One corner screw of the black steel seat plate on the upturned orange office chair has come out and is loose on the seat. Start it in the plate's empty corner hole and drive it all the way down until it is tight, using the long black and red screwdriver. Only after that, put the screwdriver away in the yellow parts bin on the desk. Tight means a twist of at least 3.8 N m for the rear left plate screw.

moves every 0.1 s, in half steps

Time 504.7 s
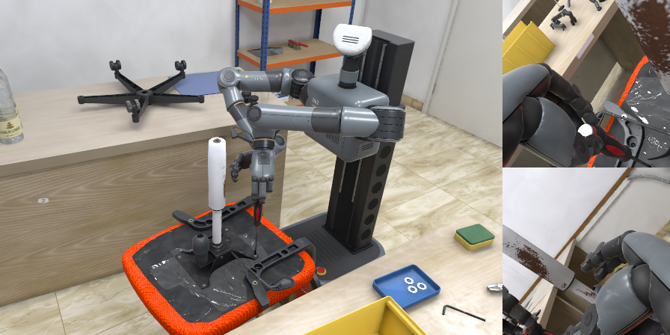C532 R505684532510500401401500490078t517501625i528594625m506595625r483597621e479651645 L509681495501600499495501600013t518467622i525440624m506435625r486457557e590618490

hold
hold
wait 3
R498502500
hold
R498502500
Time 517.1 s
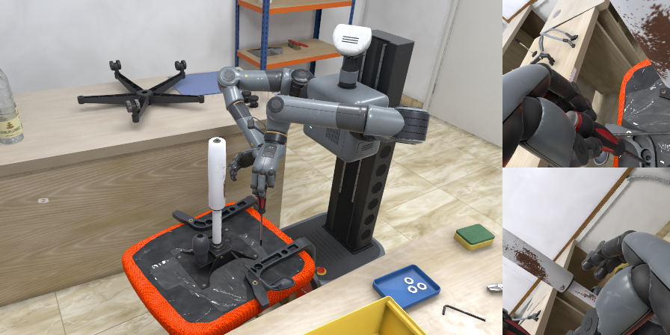C532 R504684534511500401401500489083t517497623i528596625m506596625r483597621e479651647 L513670488502600494531505595017t517469623i525435624m506436624r486457556e604617488

L545430463487476511500e545482507
L542434467487478511500
L527460479491486505500
L509486493496494502500
hold
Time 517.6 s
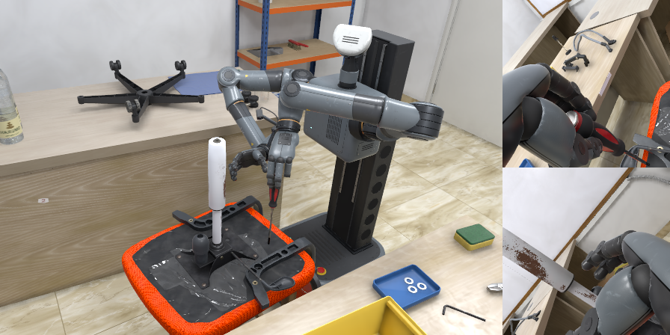C532 R504684534511500401401500489083t517497623i528596625m506596625r483597621e479651647 L520659482497599486517514597017t517469623i525435624m506436624r486457556e613614489

hold
hold
hold
L519484474497488510500
L538468450494476519500
L547460441493472523500
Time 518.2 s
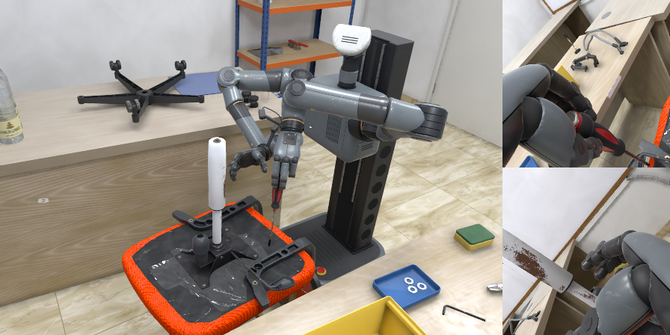C532 R504684534511500401401500489083t517497623i528596625m506596625r483597621e479651647 L524656477492598483508517598017t517469623i525435624m506436624r486457556e617616489

L547460441491470523500
L545460441491470523500
L543462443491472523500
L545462441491472521500
L547462441491470521500
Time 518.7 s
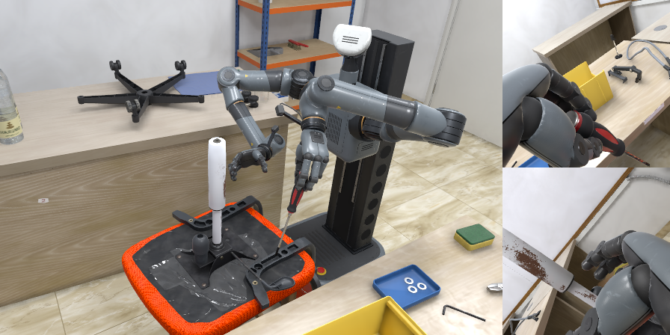C532 R504684534511500401401500489083t517497623i528596625m506596625r483597621e479651647 L536645461477593472477523595017t517469623i525435624m506436624r486457556e629619490

L545462441491470523500
L543464443491472523500
L546470437491474521500
L551476429492474519500
L554486420492476517500
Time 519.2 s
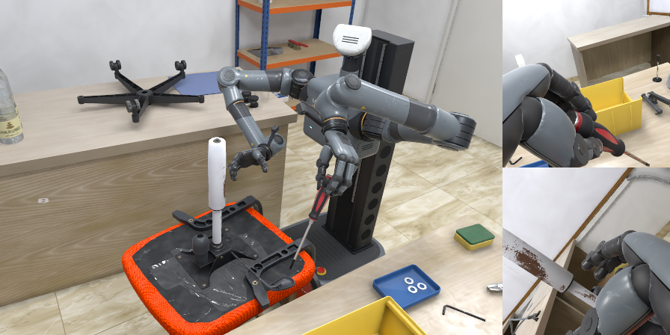C532 R504684534511500401401500489083t517497623i528596625m506596625r483597621e479651647 L548636443468585458449522583017t517469623i525435624m506436624r486457556e637623492

L554492414492478517500
L555496410494480515500
L557496410494480515500
L557496412492480515500
L557496410492480515500
